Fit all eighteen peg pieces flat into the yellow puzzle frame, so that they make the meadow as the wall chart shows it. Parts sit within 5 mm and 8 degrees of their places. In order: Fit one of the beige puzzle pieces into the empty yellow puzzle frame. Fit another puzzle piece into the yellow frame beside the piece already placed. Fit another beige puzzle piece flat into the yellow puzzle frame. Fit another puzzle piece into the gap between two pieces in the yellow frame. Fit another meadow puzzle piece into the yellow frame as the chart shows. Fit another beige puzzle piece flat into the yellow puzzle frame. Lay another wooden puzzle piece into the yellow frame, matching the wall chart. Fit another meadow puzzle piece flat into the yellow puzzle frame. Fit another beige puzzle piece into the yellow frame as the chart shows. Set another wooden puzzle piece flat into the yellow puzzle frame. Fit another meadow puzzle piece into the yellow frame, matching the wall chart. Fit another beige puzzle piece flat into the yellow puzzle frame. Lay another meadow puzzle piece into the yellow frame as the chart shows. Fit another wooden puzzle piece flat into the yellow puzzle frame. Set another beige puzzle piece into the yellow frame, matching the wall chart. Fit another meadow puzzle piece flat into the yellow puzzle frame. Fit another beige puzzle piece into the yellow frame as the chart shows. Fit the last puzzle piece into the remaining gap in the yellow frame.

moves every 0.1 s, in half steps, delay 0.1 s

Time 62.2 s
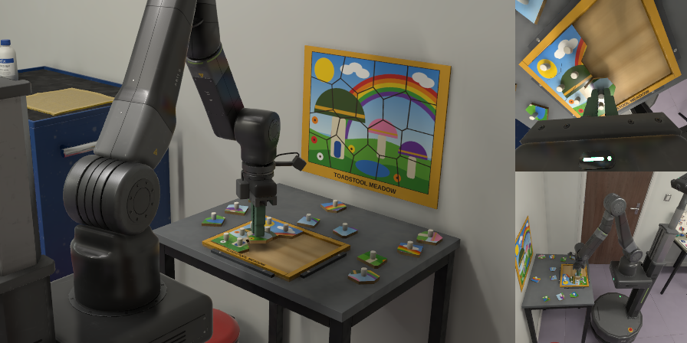C518 R501654602500600500528500404010e469512578

hold
R499502498
R499506498
R499508498
R499508498
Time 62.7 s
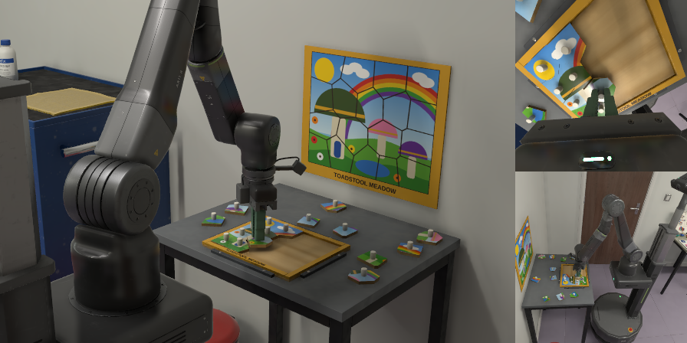C518 R501656601500600500528500404010e470513579

R496508501
R495506504
hold
R497502499502500499517
hold
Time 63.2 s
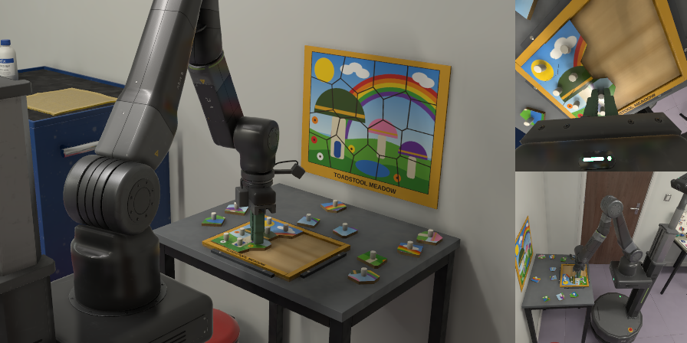C518 R500658602500600500528500404010e470514581

hold
hold
hold
hold
R499496498
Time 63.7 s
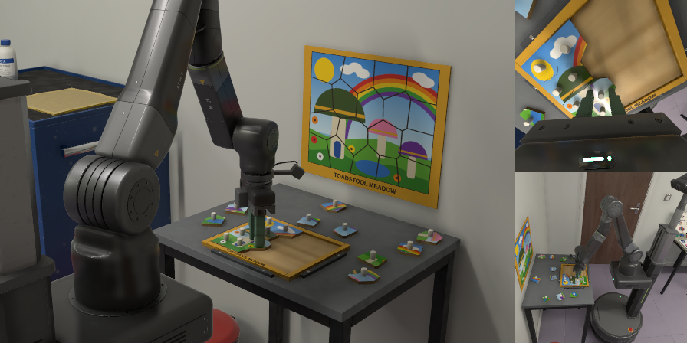C518 R500658602500600500528500404027e470514581

R499480498
R501464497
R515466488
R532478478
R555486463
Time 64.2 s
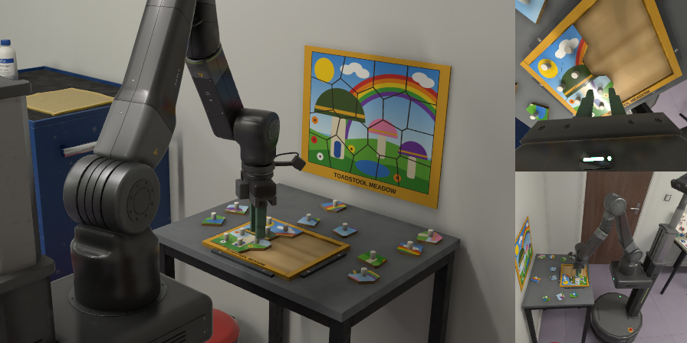C518 R503652601500600501528500404027e470510575

R573490448
R584492440
R588494438500498500500
R589498440
R588500438
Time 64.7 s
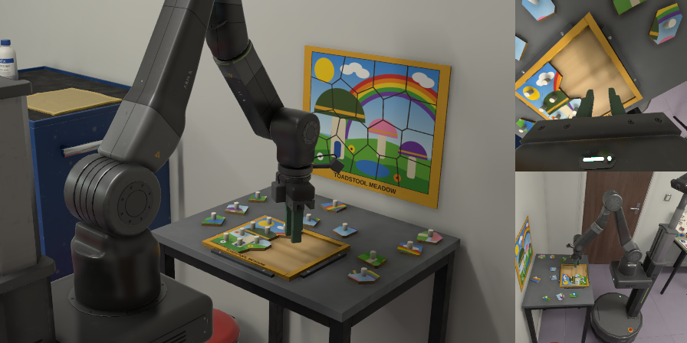C518 R524650586499600501529501404027e484511566

R588500438
R587504441497498499500
R580506445
R570508451
R549512465
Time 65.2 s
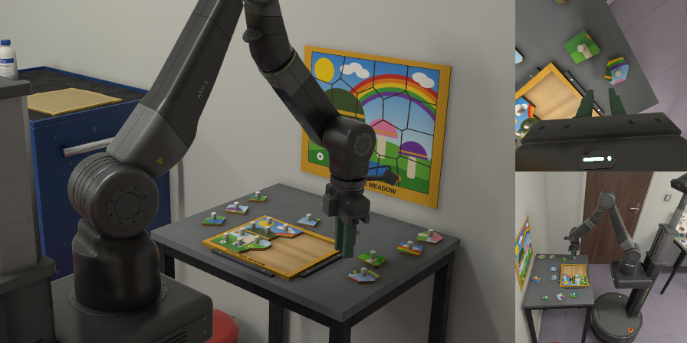C518 R547651571499600500530501405027e498516558

R527518480
R510512492
R501504497
hold
hold
hold
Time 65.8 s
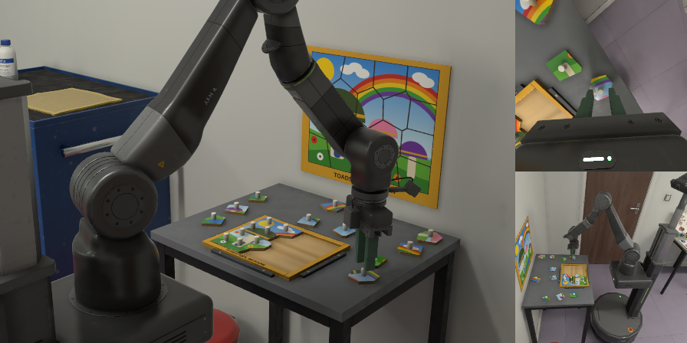C518 R553654567500600500530500405027e502519558

hold
R496498501
hold
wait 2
R497510499
R497520499
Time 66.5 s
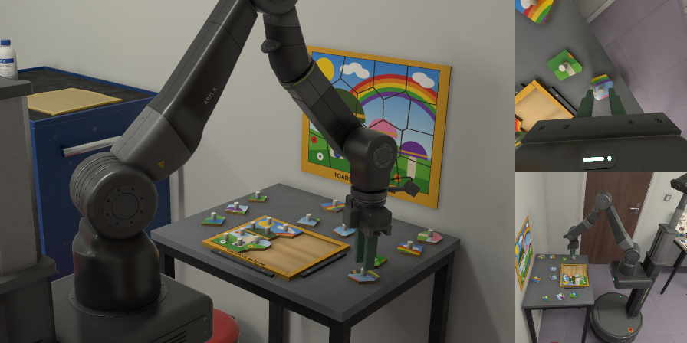C518 R553654567500600500530500405027e502519558

R500522500
R498516501
R497508499
R497502499502498499473
hold
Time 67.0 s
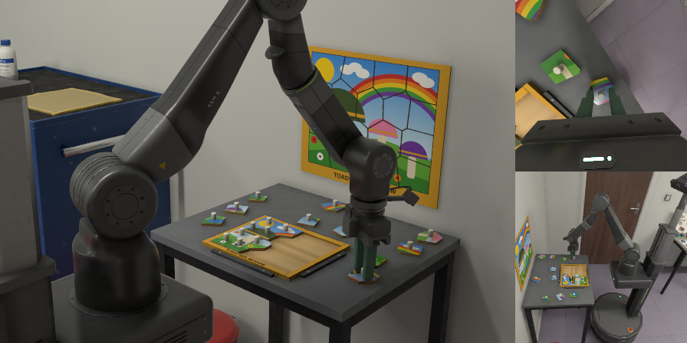C518 R553659567500600500530500405027e504522560

R498498501500500500500
hold
hold
R499500498
R499498498
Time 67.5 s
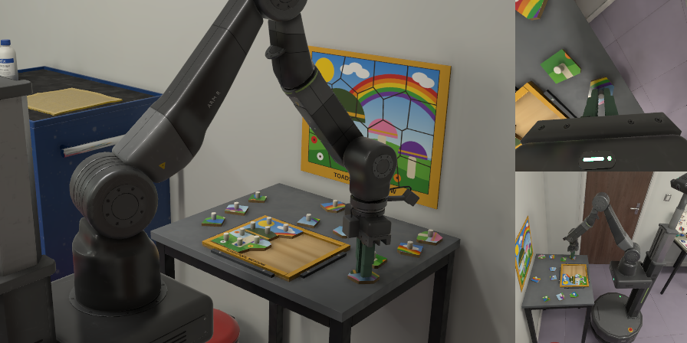C518 R553659568500600500531500405010e504522559

R497484499
R496468501
R483454512500492500500
R470452528500482500500
R448464551500470500500
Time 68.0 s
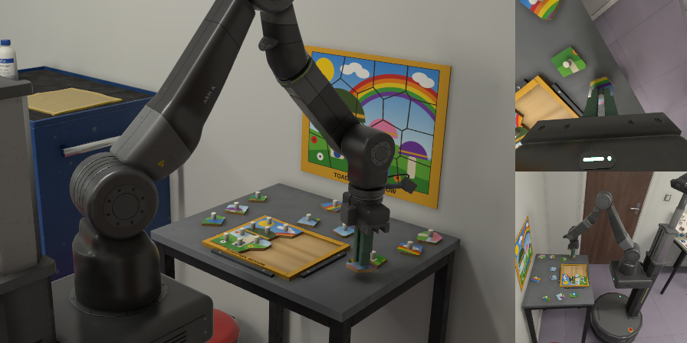C518 R551652569500600501535501406010e500518558

R431482568500462500500
R422492577500456500500
R418496579500452500500
R419498581500452500500
R420500578502454499500
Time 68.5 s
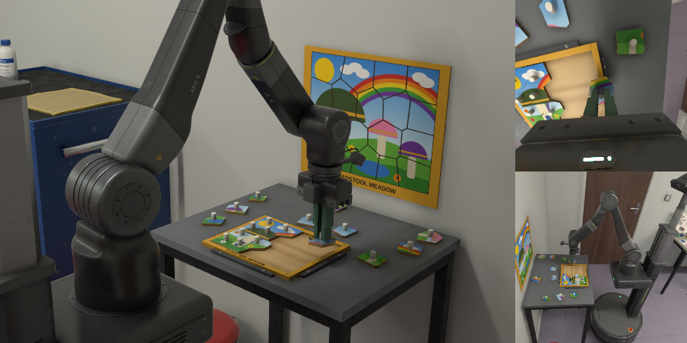C518 R531648589500600500568500427010e486513566

R426504572503456501500
R436506564501462502500
R455508546501474502500
R471512525500484500500
R486524509
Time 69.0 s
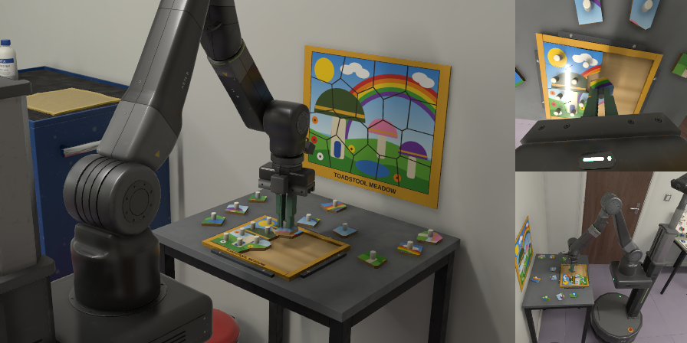C518 R515650605500600500588500453010e476513575

R496532501502498499500
R500522500
hold
hold
hold
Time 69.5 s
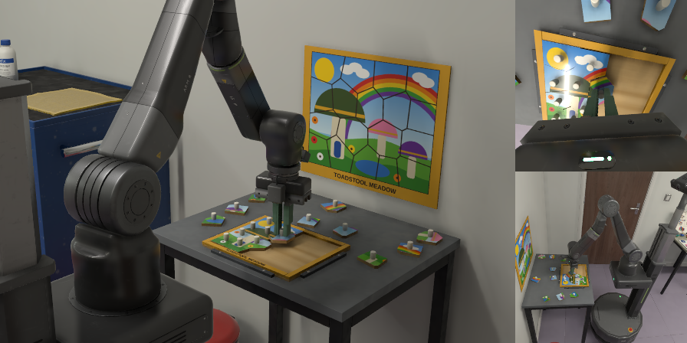C518 R514655606500600500589500455010e477516579

hold
R501500497
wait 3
R499500496
R499504496
R499508498
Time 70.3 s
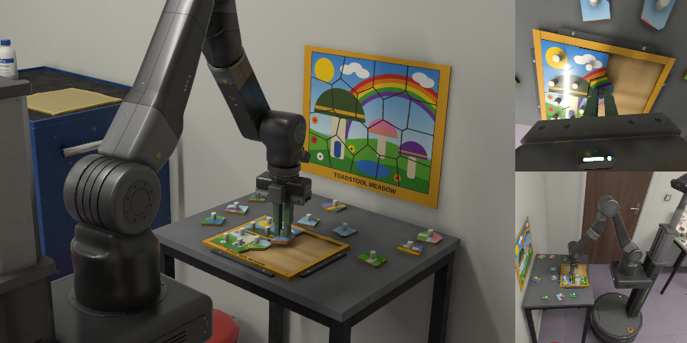C518 R514655606500600500589500455010e477516579

R498510501
R496508501
R494504502
R496502501
R498502501501500502517
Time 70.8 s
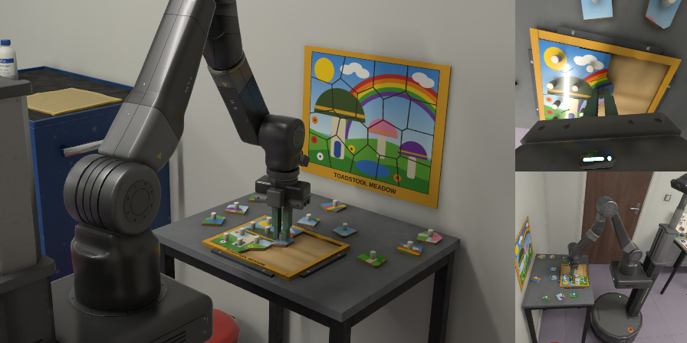C518 R514657606500600500589500455010e478517581

hold
R499500498500500500500
hold
hold
hold
R499496498
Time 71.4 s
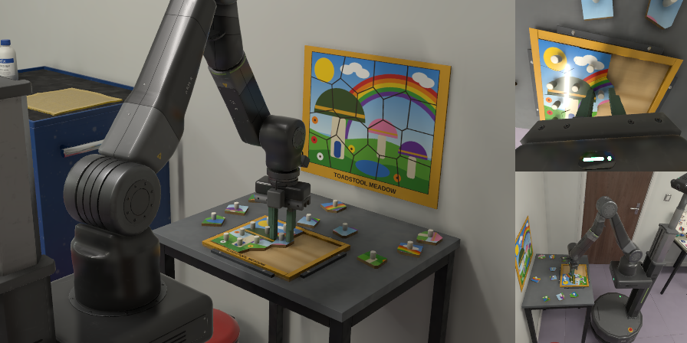C518 R514658606500600500589500455027e478517581

R499480498
R496464501
R484466510
R472478523
R451486541
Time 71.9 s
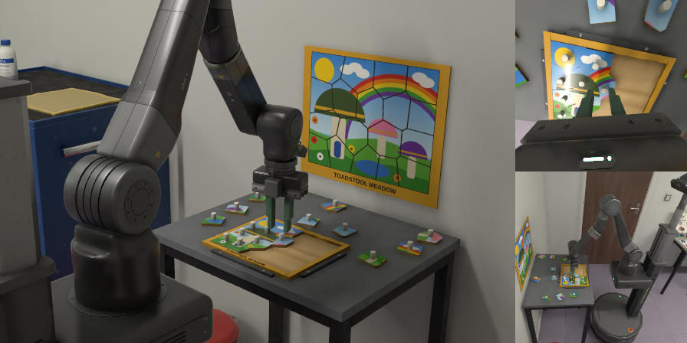C518 R512652608500600500589500455027e475514578

R433490554
R422492560
R419494564
R420498565
R421502563
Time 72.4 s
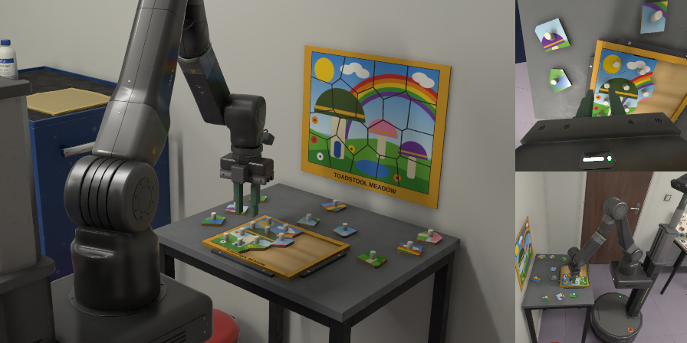C518 R492650624500600500589500455027e462513583

R428504558501502502500
R436506551
R455514535
R473520518
R488512509
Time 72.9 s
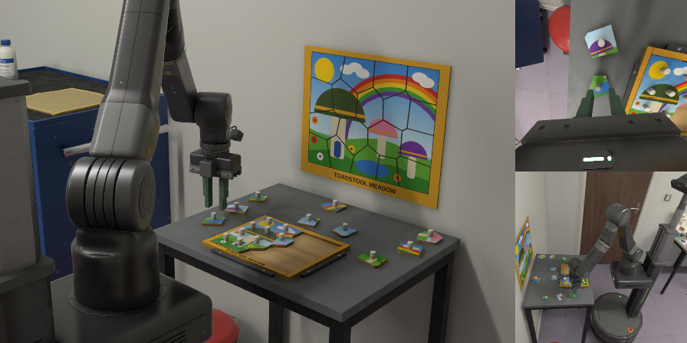C518 R476653637500600500589500454027e452517591

hold
hold
R501500496
hold
R501510496
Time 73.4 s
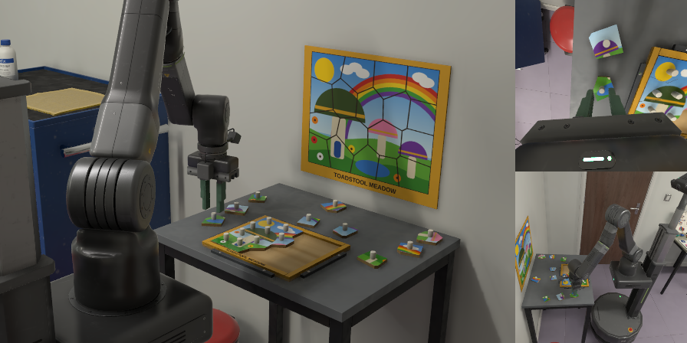C518 R475654638500600500589501454027e451518592

R501520496
R501522496
R501516497
R501508497
R499502498
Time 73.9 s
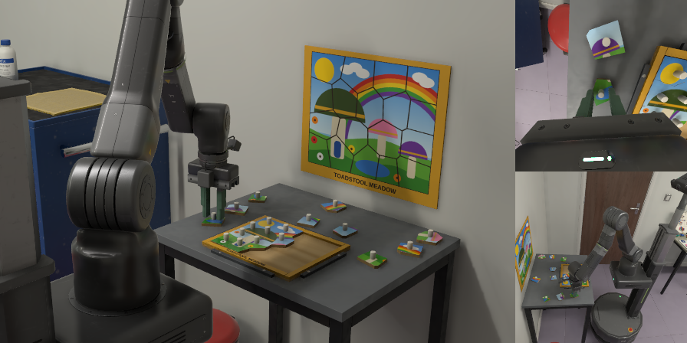C518 R475659638500600500589501454027e452520595

R499500498
R499500498499500498473
hold
hold
hold
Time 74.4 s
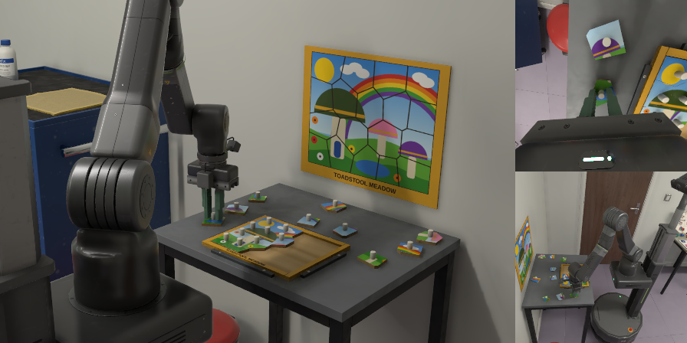C518 R475659638500600500589500454011e452521596

hold
hold
R501488497
R501474497
R504460488501504502500
R512452474501510502500
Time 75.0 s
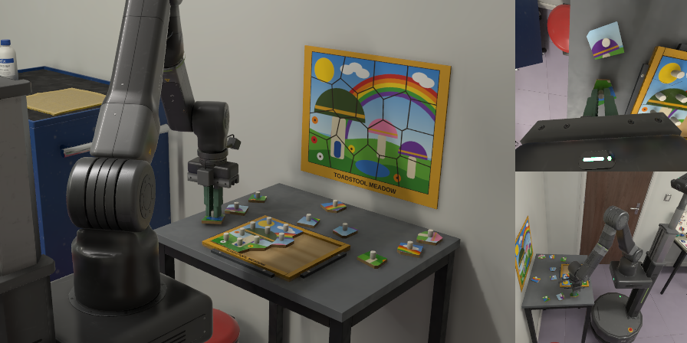C518 R475656638500600500589500454010e452519594

R525458451500518500500
R537474427500528500500
R546488409500534500500
R550494403500538500500
R551498401499538498500
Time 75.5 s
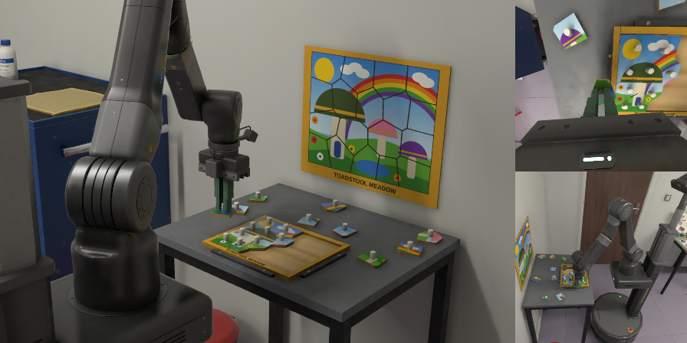C518 R483648623499600500578501437010e456511582

R551500401499538498500
R549502406499536498500
R545506413498534501500
R535508432498528501500
R522510456499518498500
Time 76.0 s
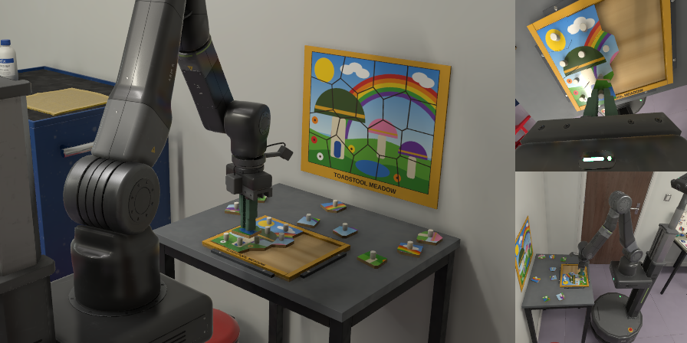C518 R497649597499600500551501414010e465507571

R511518477499508498500
R503530490
R499528498
R498514501
hold
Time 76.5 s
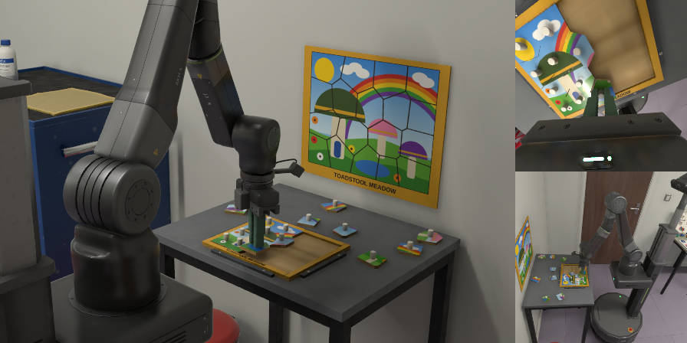C518 R500655591500600500544500410010e471510574

R499498498
hold
R499500498
R497502499
R497506499
R497510499
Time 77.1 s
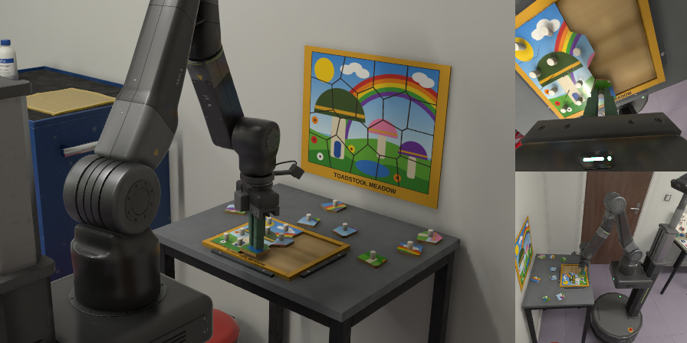C518 R500655591500600500544500410010e471510574

R497510499
R496506499
R496504499
hold
R497502499500500500517
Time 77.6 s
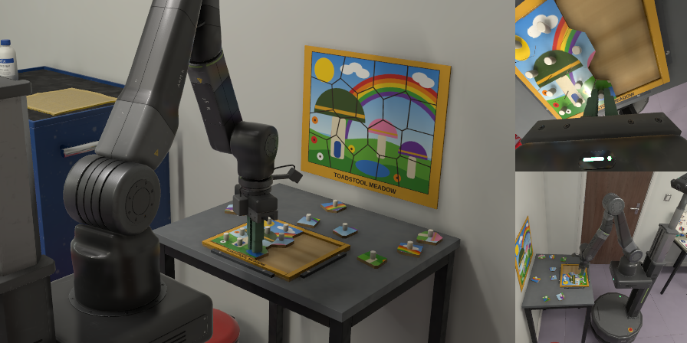C518 R499657591500600500544500410010e471512576

hold
hold
hold
hold
hold
R499488498
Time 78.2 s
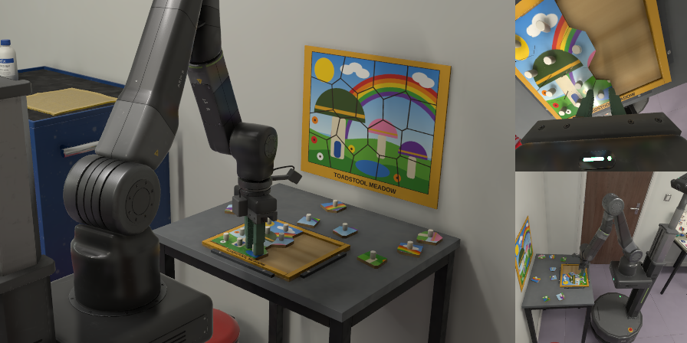C518 R499658591500600500544500410027e471512577

R499470498
R501464508
R501472527500502500500
R502482557
R502490589500504500500
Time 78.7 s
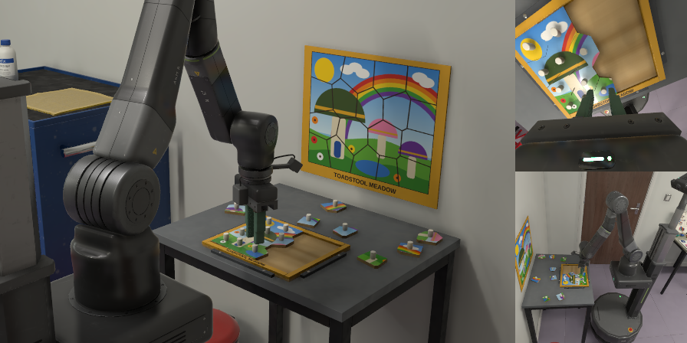C518 R499651595500600500543500410027e467509574

R503492607500506500500
R503494614500506500500
R501494614502506499500
R502494616502506499500
R504496616501506502500
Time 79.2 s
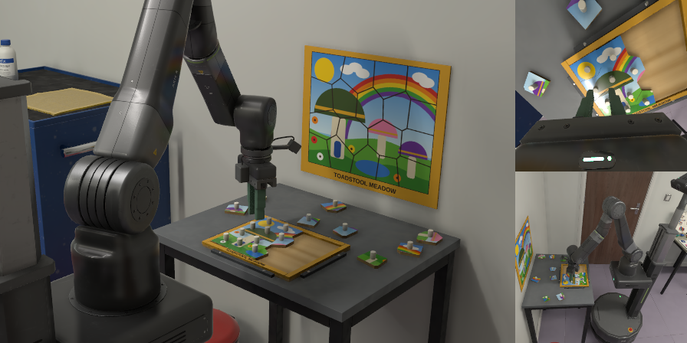C518 R500650622500600500539500408027e465514583

R504500616501506502500
R504502616502506499500
R503504614502506499500
R504504609502504499500
R505504600502504499500
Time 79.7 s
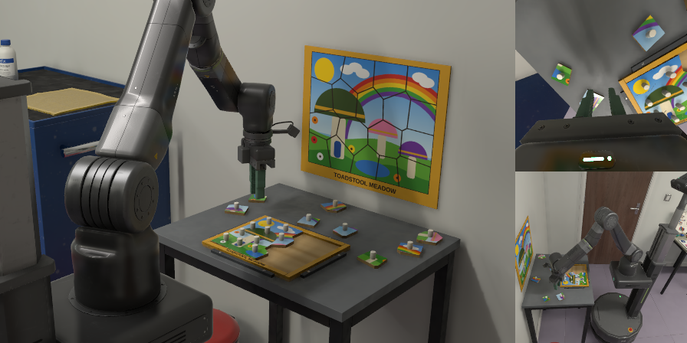C518 R501650655500600499533499406027e465527599

R503508578502504499500
R501518549
R501516525
R501506508
hold
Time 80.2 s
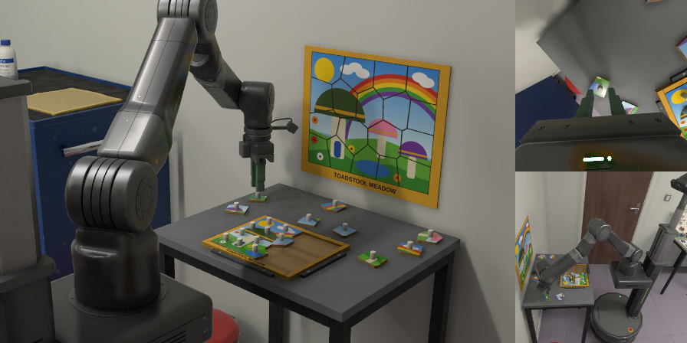C518 R501654674500600500531500405027e465539609

hold
R501498497501502502500
hold
R501498497500500500500
R499504498
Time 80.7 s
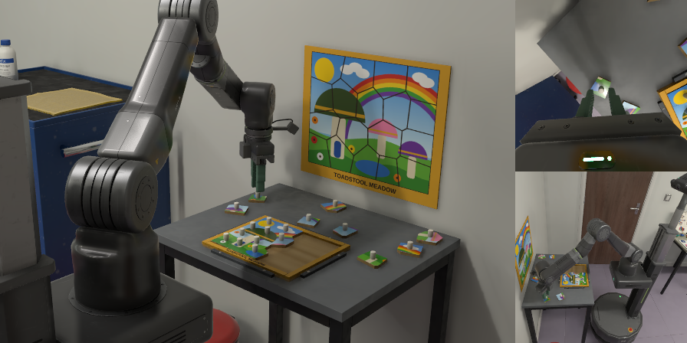C518 R501654674500600500530500405027e465539609

R499516498
R501522497
R501520497
R501512497
R501504497
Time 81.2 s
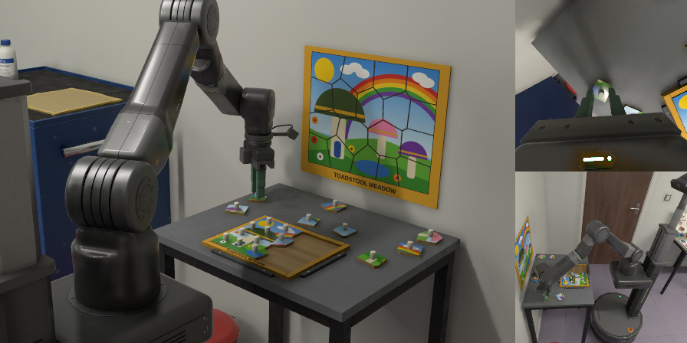C518 R501658674500600500530500405027e466541611

R501500497
R499500498500500500473
R499498498
hold
hold
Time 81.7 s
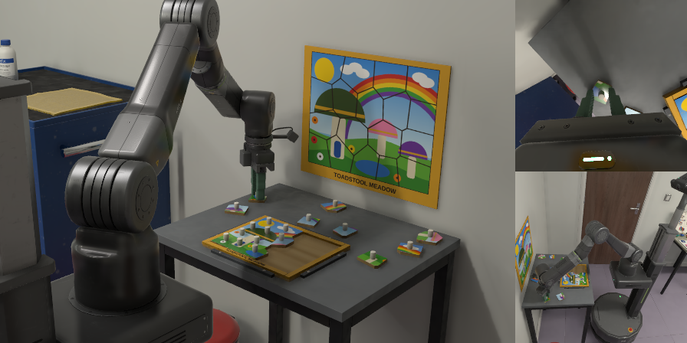C518 R501659674500600500530500405027e466542611

hold
hold
R499496498
R499482498
R500468494
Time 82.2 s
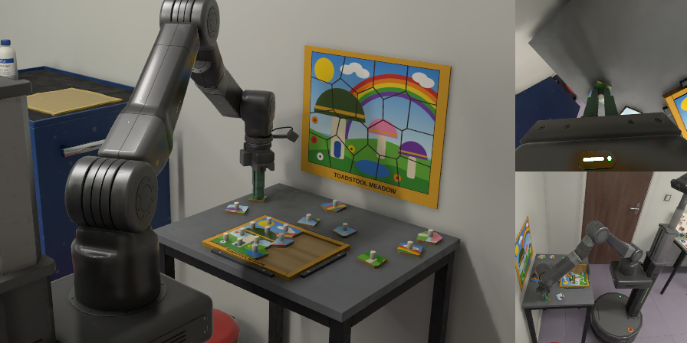C518 R501659674500600500530500405010e466542611

R501454478502494499500
R503452456500486500500
R504464428500476500500
R506484404500468500500
R505492390500464500500
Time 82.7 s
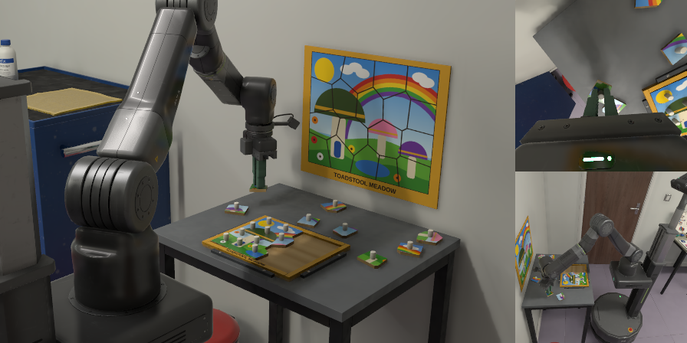C518 R502649665500600500540500408010e465531603

R505492385498462501500
R506492387498462501500
R506494387500462500500
R506496387499462498500
R506498387497462499500
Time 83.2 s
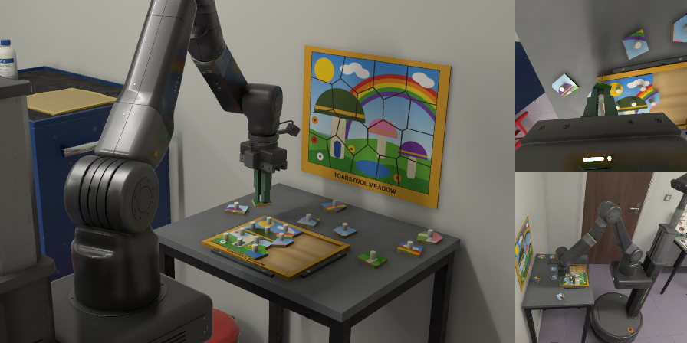C518 R504647635500600501570501428010e467518588

R506500387498462501500
R504502388500462500500
R504504388500462500500
R504506388497462499500
R505506396497464499500
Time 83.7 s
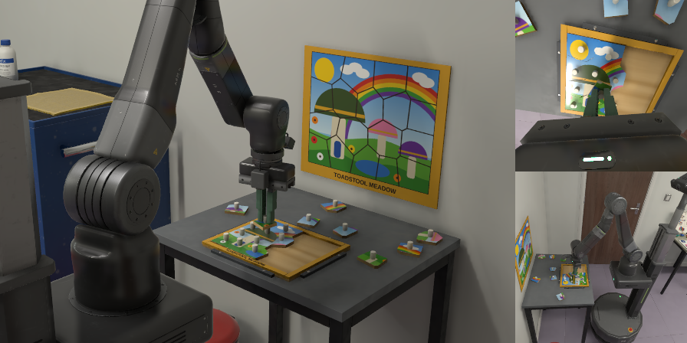C518 R506648601500600501592501461010e470509571

R503506409500468500500
R502508435500478500500
R501512461499488498500
R500522483497494499500
R500532494
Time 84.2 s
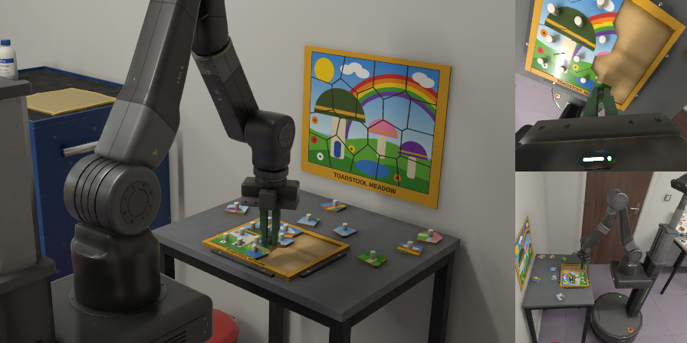C518 R507650584500600501598500482010e473507566

R500522500500500500500
hold
hold
R497502499
R498504501
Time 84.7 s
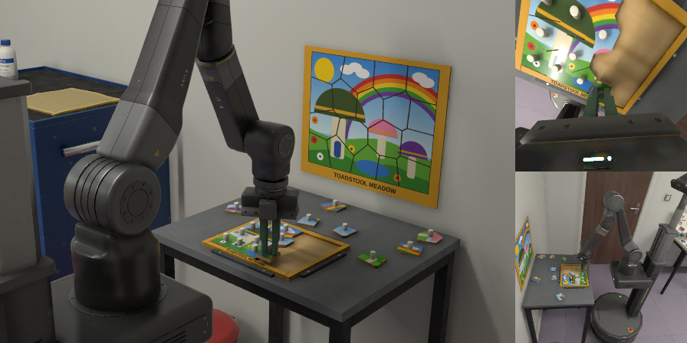C518 R507655583500600500598500482010e476510570

R500508500
R499510498
R496508499
R494504500
R495502498
